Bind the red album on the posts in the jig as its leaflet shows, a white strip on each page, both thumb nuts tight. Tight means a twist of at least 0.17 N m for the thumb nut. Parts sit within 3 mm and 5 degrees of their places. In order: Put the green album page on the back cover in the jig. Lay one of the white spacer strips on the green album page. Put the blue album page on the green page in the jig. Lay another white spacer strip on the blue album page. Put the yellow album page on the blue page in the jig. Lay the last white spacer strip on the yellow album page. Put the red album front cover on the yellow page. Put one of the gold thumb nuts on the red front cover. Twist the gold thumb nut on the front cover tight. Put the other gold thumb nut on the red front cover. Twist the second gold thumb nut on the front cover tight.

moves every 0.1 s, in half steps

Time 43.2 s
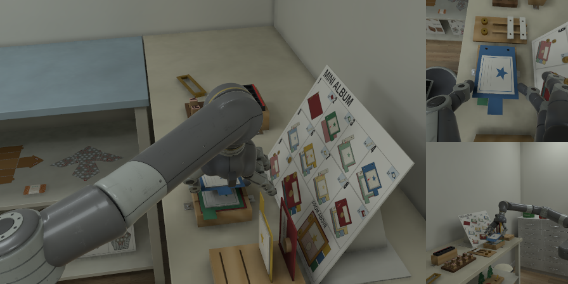C531 R500664480493586550599499515089t500440676i530599673m500553678r470601674e430622383

R499508502
R500510500
R500510500
R500512500
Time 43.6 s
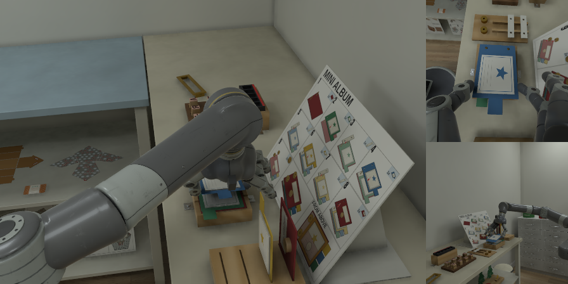C531 R500666480493586550599499515089t500440676i530599673m500553678r470601674e430623382

R500512500
R500512500
R500512500
R498512499
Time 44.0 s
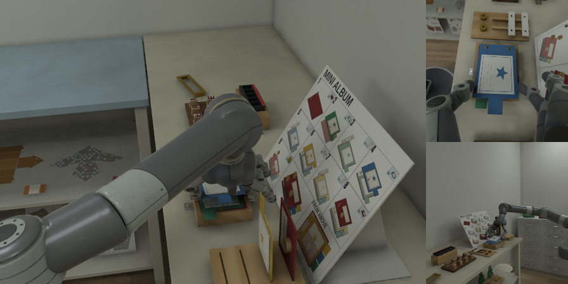C531 R500669480493586550599499515089t500440676i530599673m500553678r470601674e430624382

R500512500
R500512500
R500512500
R501510498
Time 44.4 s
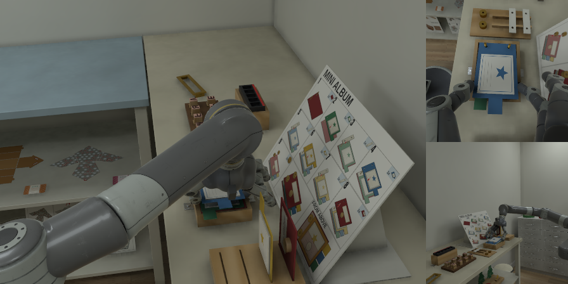C531 R500671480493586550599499515089t500440676i530599673m500553678r470601674e430626382

R501508498
R500506500
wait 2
Rr500499500
Rt500500502i500499501m500499501r500498501
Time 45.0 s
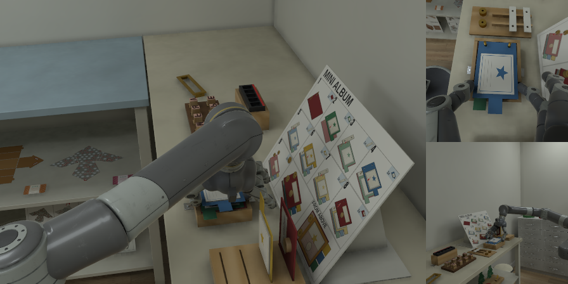C531 R500672480493586550599499515089t500440676i530599673m500553678r470600674e430626381

Rt500487503i500496502m500513503r500495502
Rt500474502i500493504m500523502r500493503
Rt500473500i500492504m500535499r500492504
Rt500481498
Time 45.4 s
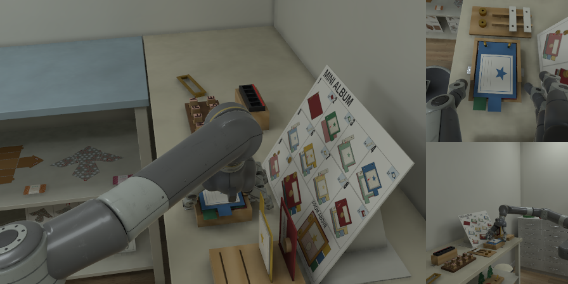C531 R500673480493586550599499515134t500419679i530594677m500576681r470594677e430626381

Rr500497501
Rt500493497
Rt500495498
R500496500500498500500t500501499i500495500m500497500r500496500
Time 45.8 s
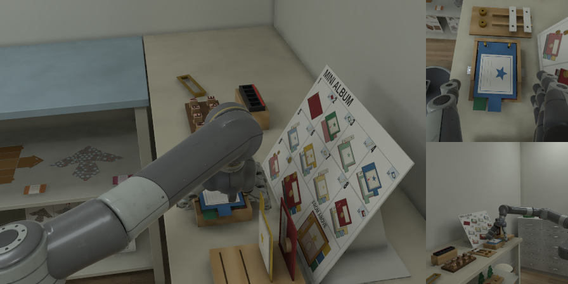C531 R500672480493586550599499515152t500409676i530591678m500590679r470590678e430626381

R498480506498496499500t500511499i500488500m500489499r500488500
R499462516497492497500i500489500r500488500e508478521
R500454527495484494500t500510499i500489499m500490499r500489499
R499460537494474494500t500508500i500489500m500489500r500489500
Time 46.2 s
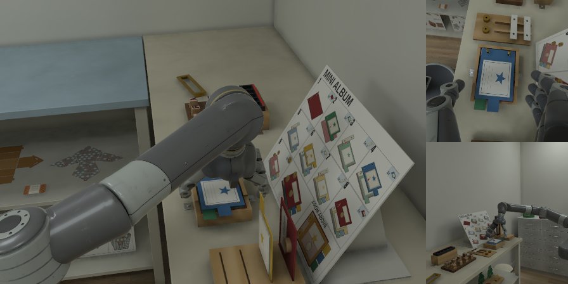C531 R499666483492588548598497522134t500420676i530577678m500578678r470577678e432622386

R500470548493464489500t500507500i500489500m500488500r500488500
R499480556491458487500t500506500i500495500m500489500r500495500
R501486559490454486500t500507500i500496500m500495500r500495500e523470587
R502488561488452484500t500507500i500496500m500497500r500497500e520474590
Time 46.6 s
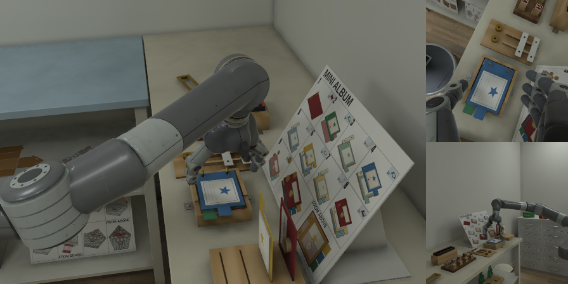C531 R499661495486591538585492551114t500427676i530568678m500565678r470567678e437614402

R499488563488452484500t500498500i500498500r500498500
R498488562488452484500t500501500i500496500m500496500r500496500
R500494561488452484500t500504500i500498500m500499500r500499500
R502498561488452484500t500503500i500499500m500499500r500499500
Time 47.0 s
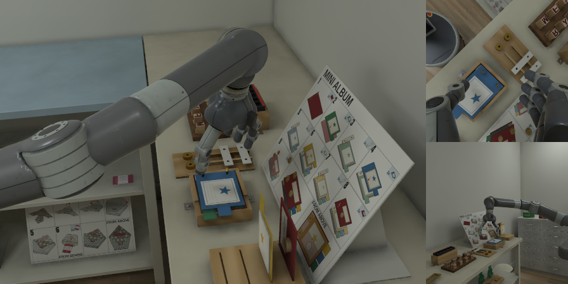C531 R499659508485596525559489580109t500430676i530564678m500563678r470564678e439608423

R501502563488452484500t500506500i500497500m500498500r500498500
R501508563488452484500t500501500i500499500m500501500r500499500e495498591
R502512561490452484500t500502499i500501500r500501500e493504584
R502514561490452484500i500501500e489506582
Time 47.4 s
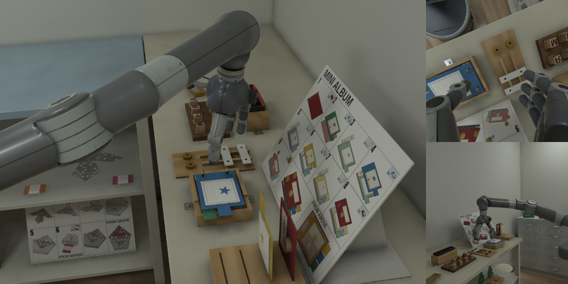C531 R500660521489599512525491596106t500433676i530563678m500563678r470563678e439607444

R501512559490454484500r500501500
R499514556490458484500
R502512547491464487500
R501508536493472489500
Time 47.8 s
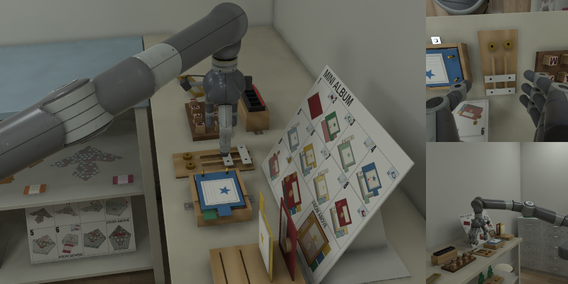C531 R500663533497600503492497600106t500434675i530564678m500563678r470564678e435608460

R500504519496484492500
R501500504
hold
hold
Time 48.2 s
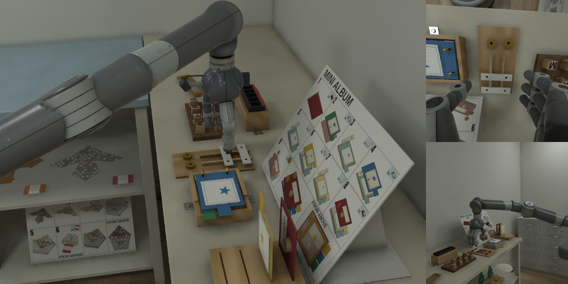C531 R501664535500600501485499599106t500434675i530564678m500563678r470564678e434608463

R499516502
R500532500
R501542498
R501544498502500501500
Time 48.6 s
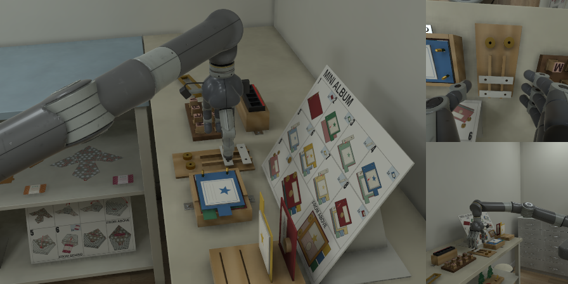C531 R501669536500600501485500599106t500434675i530564678m500563678r470564678e436610461

R499542497
R500538500e512522487
R500528500
R500520500
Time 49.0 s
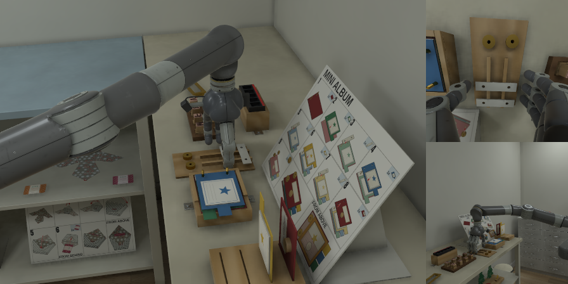C531 R501678536500600501485499599106t500434675i530564678m500563678r470564678e438614458

R498510499
hold
hold
hold
Rt500505500i500492500m500495500r500492500
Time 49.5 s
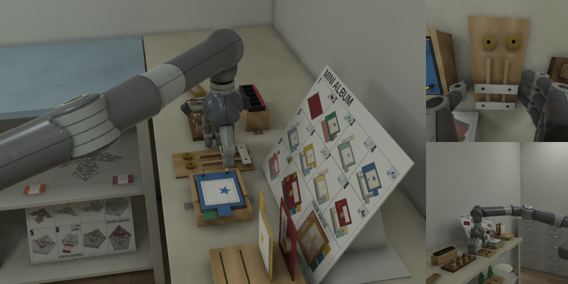C531 R500679536500600501485499599106t500434675i530564678m500563678r470564678e438615458

Ri500490500r500490500
Ri500495500m500495500r500495500
Rt500503500i500496500m500495500r500495500
Rm500495500
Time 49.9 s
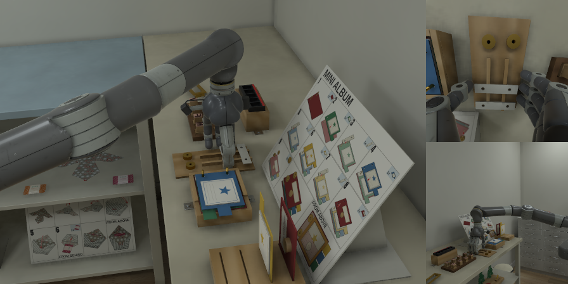C531 R500679536500600501485499599096t500438675i530556678m500558678r470556678e438615458

Rt500503500
Rt500504500m500497500r500499500
Rt500505500i500499500
Rt500503501r500498500
Rt500505501i500497500m500496500r500497500
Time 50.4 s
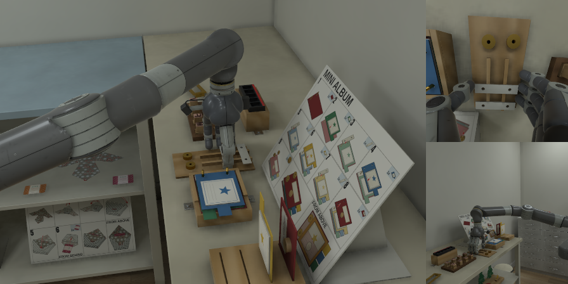C531 R500679536500600501485499599091t500441676i530554678m500556678r470553678e438615458

Rr500497500
Rt500506500i500496500m500494500r500496500
hold
Ri500497500m500493500
hold
R501494498500502500500t500504500m500495500
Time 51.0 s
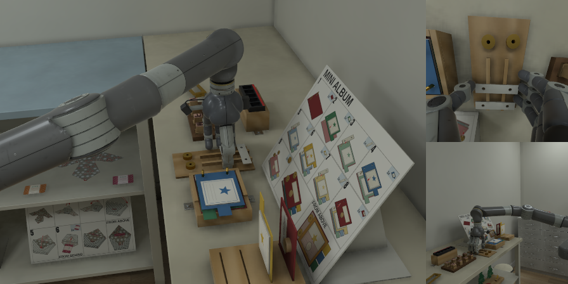C531 R500679536500600501485499599090t500442676i530551678m500556678r470549678e438615458

R501480498500506500500t500503500i500498500
R499468497500512500500t500502500r500501500
R497464495500522500500i500501500m500496500
R497464489498534499500t500501500
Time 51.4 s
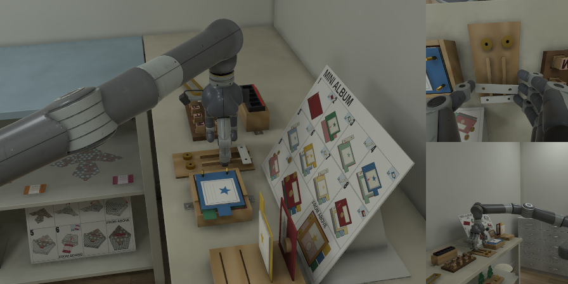C531 R500672535500600502498499600090t500442676i530550678m500556678r470549678e437612458

R495466484498544499500r500501500
R491472481500552500500i500501500e503486478
R493480477500556500500t500503500m500495500e505492470
R493484477500558500500t500504500i500499500m500494500r500499500
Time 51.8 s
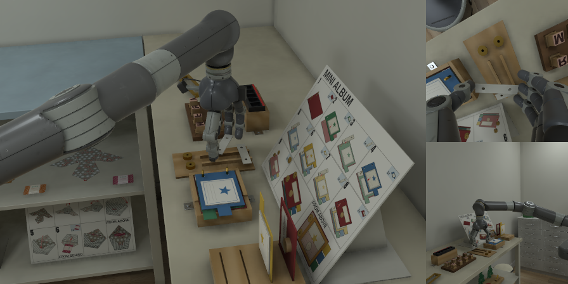C531 R499667530501600501538499593090t500442676i530551678m500556678r470550678e437608453

R493486477499558502500
R491488476501556503500t500505500
R491494474500556500500
R490496472500558500500t500504500m500495500e505496464
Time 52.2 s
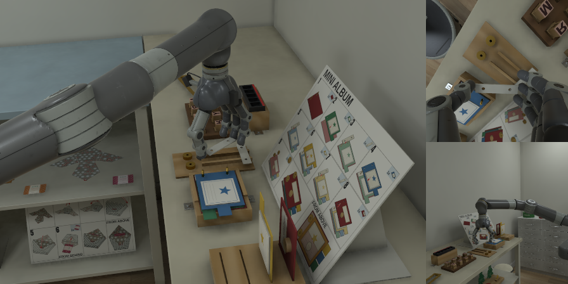C531 R497665525501600500574499567090t500442676i530550678m500556678r470549678e437605446

R490500472500558500500t500503500e506502462
R490504470500556500500t500502500i500501500m500496500r500501500e504500461
R490504472499552502500e501498465
R491504474499546502500t500501500e503502471
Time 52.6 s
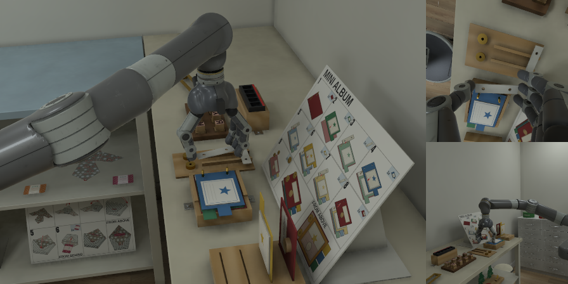C531 R495665518501600500595499531090t500442676i530550678m500556678r470550678e438605438

R492506479500540500500
R494504486500526500500t500502500
R498500493500512500500t500504500m500494500r500499500
Ri500499500
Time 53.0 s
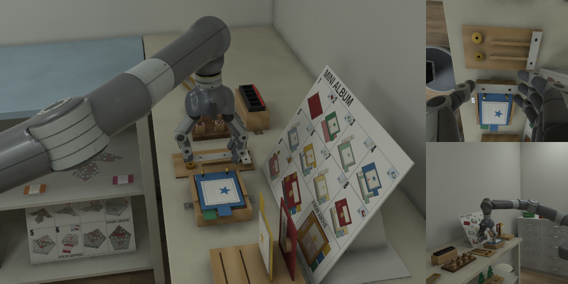C531 R494666516502600500599498515090t500442676i530550678m500555678r470549678e439605434

hold
Rm500495500
R500500494t500503500
R502500480i500501500m500496500
R503500471502500501500t500502500r500501500
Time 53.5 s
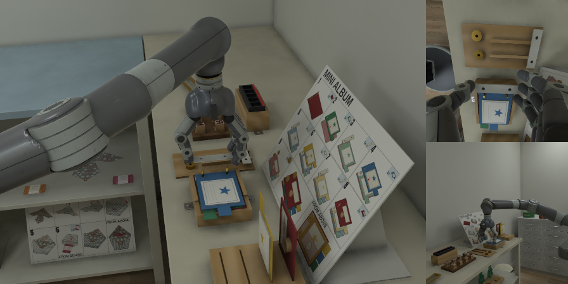C531 R494666514502600499599499515090t500442676i530550678m500555678r470549678e438604432

R503502470
R504502474
R504502480
R502504486t500503500m500495500
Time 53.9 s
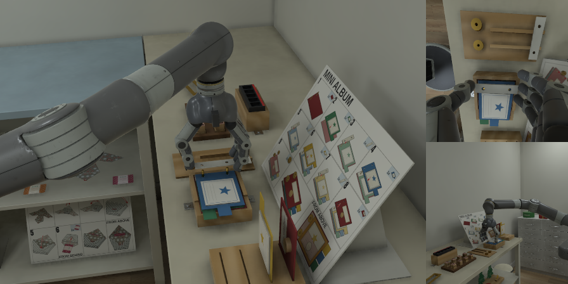C531 R495667508501600500599499515090t500441676i530551678m500555678r470550678e438604427

R500506492r500499500
R501508496t500504500i500499500
R501508498
R500510500
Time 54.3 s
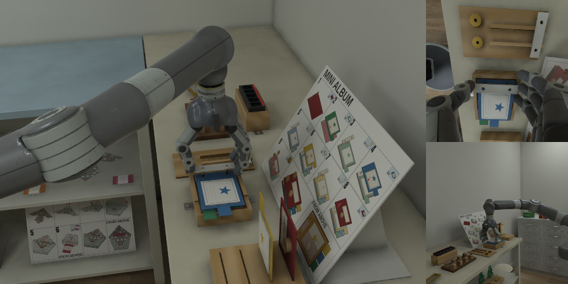C531 R495668507501600500599499515090t500442676i530550678m500555678r470549678e438605426

R500512500t500503500
R500512500t500502500i500501500m500496500r500501500
R498510499
R498506499
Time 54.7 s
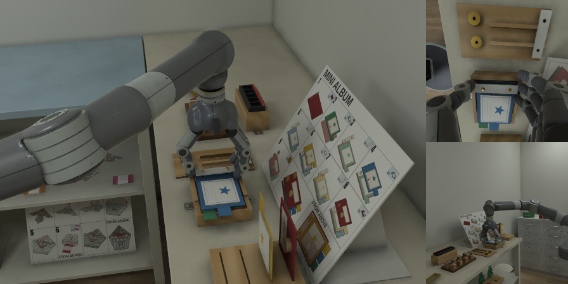C531 R495671507501600500599499515090t500442676i530550678m500555678r470549678e439606425

R500504500
hold
Rt500503500
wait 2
Rt500501501i500504501m500498501r500504501
Rt500492503i500517501m500506502r500518502
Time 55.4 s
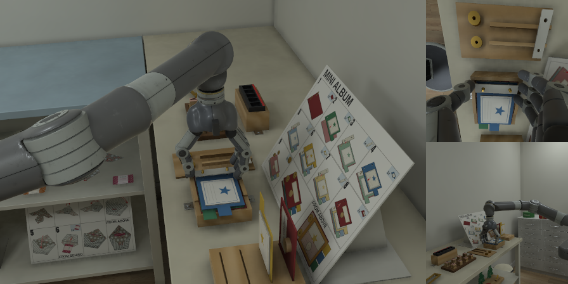C531 R495671507501600500599498515091t500441676i530553679m500556678r470549678e439606425

Rt500478503i500547495m500521502r500546497
Rt500470501i500560485m500526501r500570482
Rt500474498i500548482m500527498r500551482
Rt500487498r500528484
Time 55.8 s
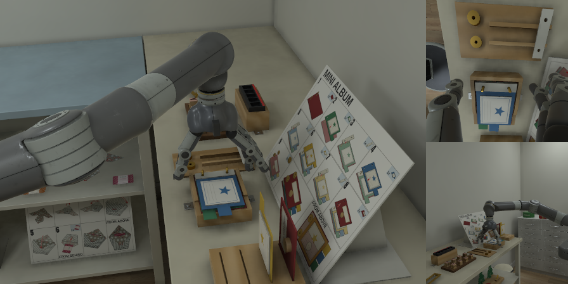C531 R495671507501600500599499515150t500412678i530613666m500585679r470615665e439606425

Rt500493497i500514490m500509498r500513490
Rt500495498
Rt500497499i500506495r500505496
R500488494498498499500t500507500m500492500e499498497
